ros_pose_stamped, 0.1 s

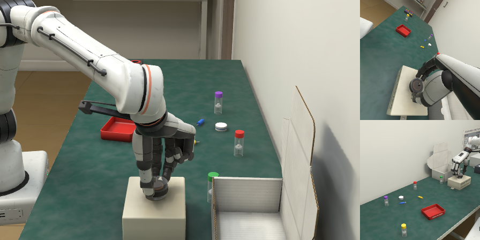R 459 -355 909, 0 0 -100, 47 88 0, 50, tips 21 28 177, 34 99 178, 9 100 178, -14 57 94, -30 55 84. Camera 338 -1325 1472, 16 90 -40, 99 -17 1
pose: {position: {x: 0.4587, y: -0.3554, z: 0.9087}, orientation: {x: 0.240, y: 0.971, z: 0.001, w: 0.000}}
gripper: {position: 0.0499}
thumb: {thumb_x: 0.0211, thumb_y: 0.0283, thumb_z: 0.1768}
index: {index_x: 0.0339, index_y: 0.0993, index_z: 0.1782}
middle: {middle_x: 0.0089, middle_y: 0.0996, middle_z: 0.1780}
ring: {ring_x: -0.0139, ring_y: 0.0568, ring_z: 0.0940}
little: {little_x: -0.0301, little_y: 0.0554, little_z: 0.0843}

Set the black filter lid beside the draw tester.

pose: {position: {x: 0.4585, y: -0.3559, z: 0.9085}, orientation: {x: 0.240, y: 0.971, z: 0.001, w: 0.000}}
gripper: {position: 0.0322}
thumb: {thumb_x: 0.0231, thumb_y: 0.0523, thumb_z: 0.1718}
index: {index_x: 0.0329, index_y: 0.0883, index_z: 0.1762}
middle: {middle_x: 0.0089, middle_y: 0.0906, middle_z: 0.1750}
ring: {ring_x: -0.0139, ring_y: 0.0568, ring_z: 0.0900}
little: {little_x: -0.0291, little_y: 0.0554, little_z: 0.0803}
